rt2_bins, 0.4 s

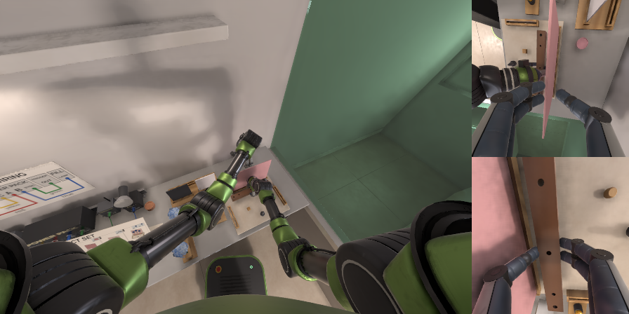R 552 -133 865, 11 5 -99, -93 -35 -12, 27, tips 0 -24 145, 12 21 146, -12 21 146. L 619 -93 1089, -12 -6 -99, 93 33 -14, 17, tips 0 18 145, 12 -17 146, -12 -16 146. Base. Camera 109 -6 1831, 60 -4 -80, -6 -100 0

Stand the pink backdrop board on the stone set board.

0 128 128 120 128 128 128 229 128 128 128 128 128 128 128 128 128 128 128 128 128 128 128 221 128 128 128 128 128 128 128 128 128 128 128 128
